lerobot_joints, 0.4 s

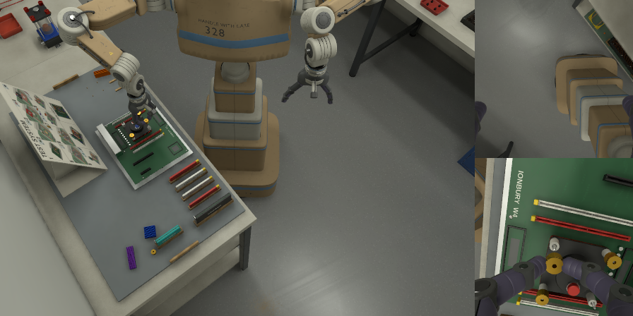R joints 105 51 -123 122 -67 -3 -163, 311 -332 116, 0 0 -100, 77 -64 0, 12, tips 0 -14 145, 0 14 146. L joints 143 28 -124 105 -73 42 -111, 369 255 360, 0 0 -100, 0 -100 0, 126, tips 0 75 146, 0 -74 147. Torso joints 554. Base. Camera 1136 68 1388, -47 -3 -88, -5 100 0
{"right_j1.pos": 105.2, "right_j2.pos": 51.3, "right_j3.pos": -123.1, "right_j4.pos": 122.1, "right_j5.pos": -67.0, "right_j6.pos": -3.4, "right_j7.pos": -162.6, "right_grip.pos": 9, "right_thumb_x.pos": 0.0, "right_thumb_y.pos": -14.1, "right_thumb_z.pos": 145.3, "right_index_x.pos": 0.0, "right_index_y.pos": 14.3, "right_index_z.pos": 145.6, "left_j1.pos": 143.5, "left_j2.pos": 27.6, "left_j3.pos": -124.2, "left_j4.pos": 104.7, "left_j5.pos": -73.3, "left_j6.pos": 42.3, "left_j7.pos": -110.8, "left_grip.pos": 100, "left_thumb_x.pos": 0.0, "left_thumb_y.pos": 74.6, "left_thumb_z.pos": 146.0, "left_index_x.pos": 0.0, "left_index_y.pos": -74.0, "left_index_z.pos": 146.6, "t1.pos": 553.7, "forward.pos": 0.0, "left.pos": 0.0, "turn_left.pos": 0.0}

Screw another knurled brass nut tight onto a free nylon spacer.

{"right_j1.pos": 102.8, "right_j2.pos": 50.7, "right_j3.pos": -123.5, "right_j4.pos": 120.3, "right_j5.pos": -65.3, "right_j6.pos": -5.1, "right_j7.pos": -163.8, "right_grip.pos": 0, "right_thumb_x.pos": 0.0, "right_thumb_y.pos": -3.1, "right_thumb_z.pos": 141.0, "right_index_x.pos": 0.0, "right_index_y.pos": -2.7, "right_index_z.pos": 138.3, "left_j1.pos": 143.5, "left_j2.pos": 27.6, "left_j3.pos": -124.2, "left_j4.pos": 104.7, "left_j5.pos": -73.3, "left_j6.pos": 42.3, "left_j7.pos": -110.9, "left_grip.pos": 100, "left_thumb_x.pos": 0.0, "left_thumb_y.pos": 74.6, "left_thumb_z.pos": 146.0, "left_index_x.pos": 0.0, "left_index_y.pos": -74.0, "left_index_z.pos": 146.6, "t1.pos": 553.7, "forward.pos": -0.1, "left.pos": -0.1, "turn_left.pos": 0.0}
